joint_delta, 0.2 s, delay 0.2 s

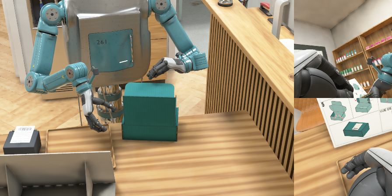R joints 26 22 -28 119 21 -83 103, 501 -98 943, 23 75 -62, 71 -57 -42, 81, tips 15 -1 125, 21 94 126, 4 95 126. L joints 19 28 -7 111 109 -59 -36, 430 98 1065, 0 -86 -51, -46 45 -76, 0, tips 15 -42 124, 21 -51 126, 4 -52 125. Torso joints 329. Base. Camera 1937 -327 1913, -83 22 -52, 27 96 -1

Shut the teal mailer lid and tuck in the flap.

R555404504418505394594499t500500500i500500500m500500500 L531445467444476550526500t500497499i500502499m500499500
